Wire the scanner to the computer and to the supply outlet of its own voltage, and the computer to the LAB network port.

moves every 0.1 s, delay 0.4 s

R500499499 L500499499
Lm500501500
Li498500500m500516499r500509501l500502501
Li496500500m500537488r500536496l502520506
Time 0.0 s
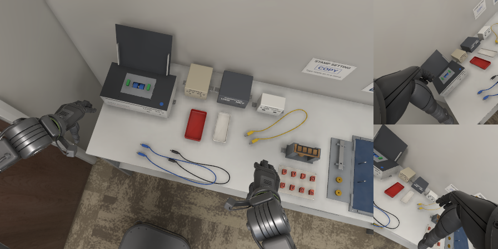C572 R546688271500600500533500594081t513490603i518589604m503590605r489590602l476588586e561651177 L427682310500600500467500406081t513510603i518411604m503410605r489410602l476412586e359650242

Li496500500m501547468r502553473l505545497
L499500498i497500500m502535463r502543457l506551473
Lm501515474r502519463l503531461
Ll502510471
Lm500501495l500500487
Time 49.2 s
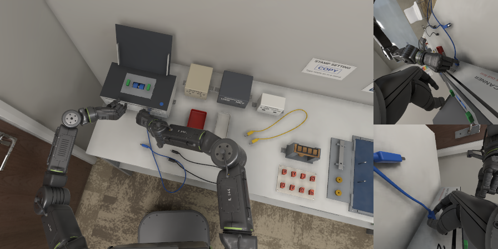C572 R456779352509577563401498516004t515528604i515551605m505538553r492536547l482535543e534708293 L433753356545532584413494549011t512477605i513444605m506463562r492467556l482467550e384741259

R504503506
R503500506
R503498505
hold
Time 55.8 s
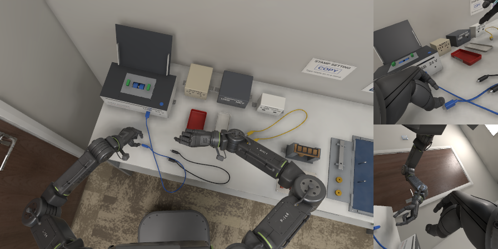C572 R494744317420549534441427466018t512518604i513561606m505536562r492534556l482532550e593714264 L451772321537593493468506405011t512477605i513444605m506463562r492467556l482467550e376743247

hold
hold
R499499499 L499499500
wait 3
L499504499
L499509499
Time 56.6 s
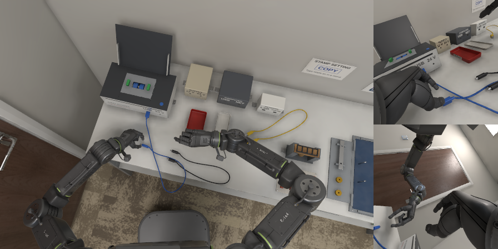C572 R494744317420549535441427466018t512518604i513561606m505536562r492534556l482532550e593714264 L452775321537592492469505405011t512477605i513444605m506463562r492467556l482467550e377744247

L499515499
L499519499
L499522499
L499521499
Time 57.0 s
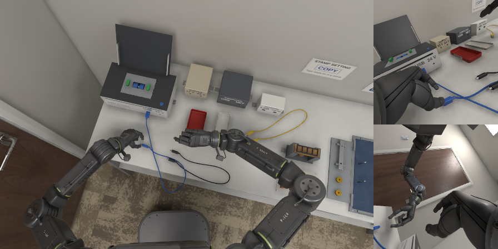C572 R494744317420549535441427466018t512518604i513561606m505536562r492534556l482532550e593714264 L451776321537592492469505405011t512477605i513444605m506463562r492467556l482467550e377744247

L500518499
L500512499
L500506499
hold
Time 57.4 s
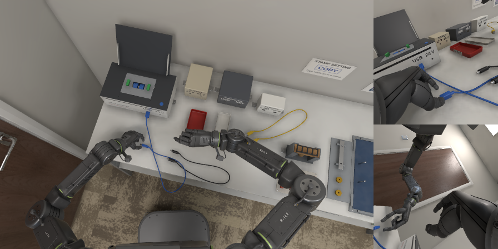C572 R494744317420549535441427466018t512518604i513561606m505536562r492534556l482532550e593714264 L451783321538592492469505405011t512477605i513444605m506463562r492467556l482467550e378746245

hold
Lt500497500i500503500
Lt500495500i500506500
L500500499t500495500
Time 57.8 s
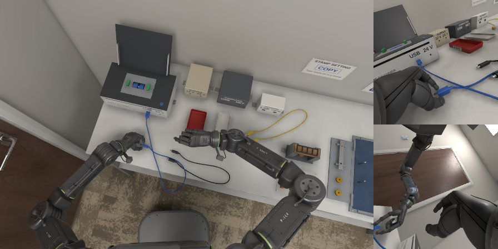C572 R494744317420549535441427466018t512518604i513561606m505536562r492534556l482532550e593714264 L451787321538592492469505405011t512477605i513444605m506463562r492467556l482467550e378748244

Lt500495500i501506500
Lt500495500i501506500
Lt500495500i501506500
Lt500497499i500504499
Lt501492497i502509496m500500499r500500498l500500498
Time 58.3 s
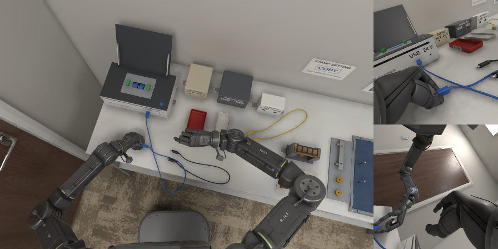C572 R494744317420549535441427466018t512518604i513561606m505536562r492534556l482532550e593714264 L451787321537592492469505405004t513473605i513449606m506463562r492467556l482467550e379748244

Lt501487495i502514494m500500497
Lt501490496i502509496r500500497l501500498
Lt501494498i501505498m500500497l501500498
Lm500500497r500500498
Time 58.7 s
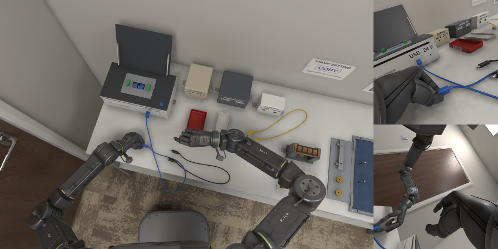C572 R494744317420549535441427466018t512518604i513561606m505536562r492534556l482532550e593714264 L451787321537592492469505405001t513471605i513451607m506463562r492467556l482467550e379748244

Lr500500498l500500498
Lm500500498r500500498
hold
hold
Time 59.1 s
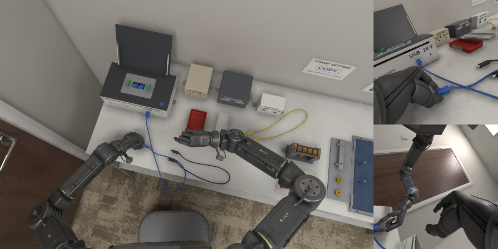C572 R494744317420549535441427466018t512518604i513561606m505536562r492534556l482532550e593714264 L451787321537592492469505405000t513470604i514452605m506463559r492467553l482467548e379748244

L501486499500501500500t501493498i501508498m500500499r500499499l500499499
L503472500501502499500t501492497i501508497m500499498
L506461501506506495500r500499498l500499498
L510459501510512491500i501508497
L513462501513516488500m500500499
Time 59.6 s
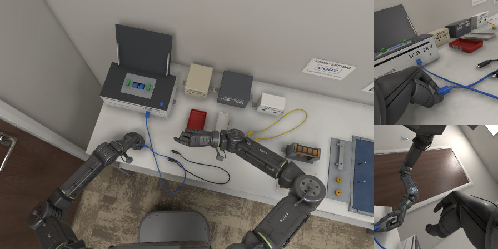C572 R494744317420549535441427466018t512518604i513561606m505536562r492534556l482532550e593714264 L451786321537592492469504405000t513470604i514452606m506463556r492467550l482467545e378748245

L515465501515517487500t501490497i502510497r499499499
R499500499 L516470502515517486500t501488496i502512496l500499499
L517473502515518486500t501486496i502514495m500500499
L518475502515518486500t502485495i502515494r500499499
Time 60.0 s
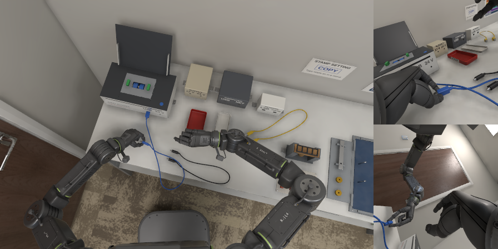C572 R494744317420549535441427466018t512518604i513561606m505536562r492534556l482532550e593714264 L454773322544590496459516411001t513470604i513452605m506462554r492466549l482466544e376744246

L519477503516518486500t503483494i503517493
L520479503516518486500t503482493i503518492
R499499498 L521480503515518486500
R492500497 L522481502515519486500
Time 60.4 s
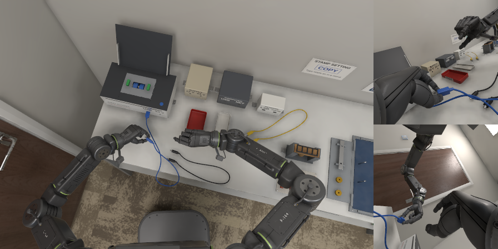C572 R494744317420549535441427466018t512518604i513561606m505536562r492534556l482532550e593714264 L461763323558582501445539426000t512470604i513452605m506462553r491465548l482465543e377744247

R485502497 L522482503515518486500
R480504499 L519486503513515488500t508484493i499518491
R481506501 L514489502510511491500
R487505501 L508494500506507495500
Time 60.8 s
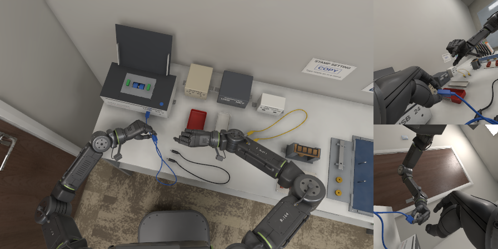C572 R493744317420549535441427466018t512518604i513561606m505536562r492534556l482532550e593715264 L468755324571571500439561448000t510468604i518453606m506462553r491464547l482465543e386750251

R493503500 Lt508485495i501514494
R498500499 Lt506490497i501507497
Lt503491497i501505498
L500499499i501506498
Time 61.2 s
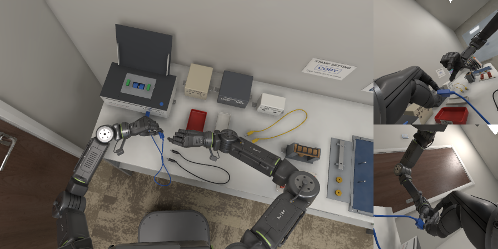C572 R487746317420549534441427466018t512518604i513561606m505536562r492534556l482532550e590716267 L474751325578562498441573466000t511470604i514453605m506462553r491464547l482465543e394754254

Lt500492498
Li501508497
hold
hold
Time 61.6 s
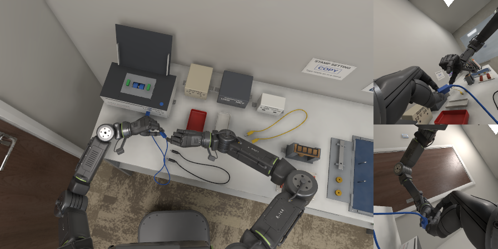C572 R486746318420549534441427466018t512518604i513561606m505536562r492534556l482532550e589717268 L474751325579562497441574468000t516470604i513452605m506462553r491464547l482465543e395754255

hold
hold
R499500501499497501500
R498501503498493501500 Lt499492497
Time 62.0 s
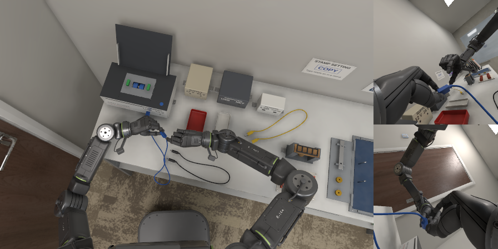C572 R486746318420549535441427466018t512518604i513561606m505536562r492534556l482532550e589717268 L474751325579562497441574468000t515470604i513452605m506462553r491464547l482465543e396754255

R495503505497489501500
R491506507496488501500
R487508507497490501500
R484509506498494501500
R486507504499497500500
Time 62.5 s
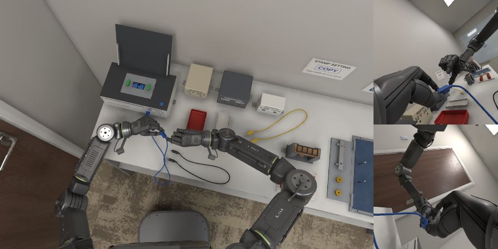C572 R486746318418548530443426464018t512518604i513561606m505536562r492534556l482532550e586717271 L474751325579562497441574468000t514470604i513452605m506462553r491464547l482465543e396754255

R489505502
hold
hold
hold
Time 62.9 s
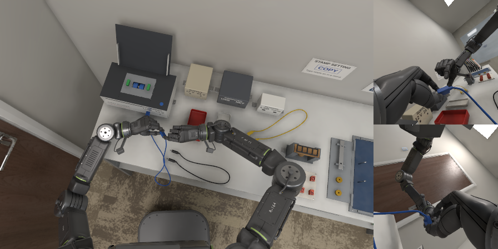C572 R481749321414548519449424461018t512518604i513561606m505536562r492534556l482532550e579719276 L474751325579562497441574468000t513470604i513452605m506462553r491464547l482465543e395754255

Rt500503500i499496500
Rt500505500i499494500
Ri500494500
Rt500504500i501493500
Rt500504500i501493500
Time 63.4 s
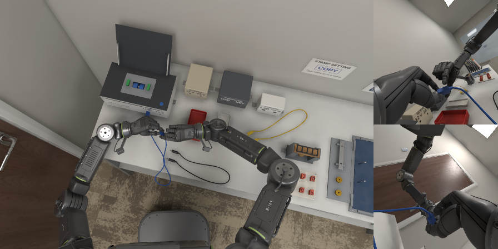C572 R479750321414548518449424461018t512518604i513561606m505536562r492534556l482532550e578719277 L474751325579562497441574468000t513470604i513452605m506462553r491464547l482465543e395754255

Ri501493500
Rt500504500i500496499
Rt501506498i501492497
Rt501513496i502486494m500500498r500500498l500501498
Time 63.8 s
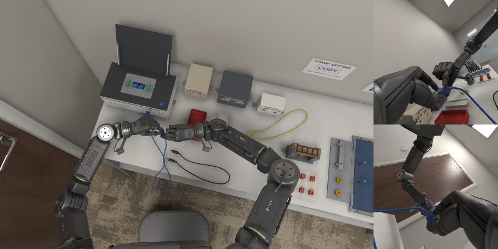C572 R479750321414549518448424461010t512523604i513554606m505536562r492534556l482532550e578719277 L474751325579562497441574468000t513470604i513452605m506462553r491464547l482465543e395754255

Rt502519493i504480492m500500497l501500498
Ri503482492r500500497l501500498
Rt502519493i503481492m500500497l501500498
Rr500500498
